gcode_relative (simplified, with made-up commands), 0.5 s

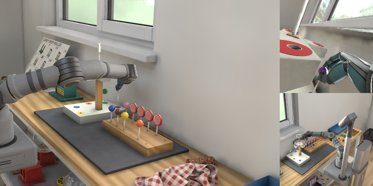R 650 158 150, 0 57 -82, 70 58 41, 21, tips 13 22 105, 17 56 105, 3 54 105. Base. Camera -175 -1154 546, 56 78 -26, 82 -57 5

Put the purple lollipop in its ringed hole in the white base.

G91 G1 X-0.1 Y-0.1 Z-2.0 A0.2 B0.1 C0.5 S6.0
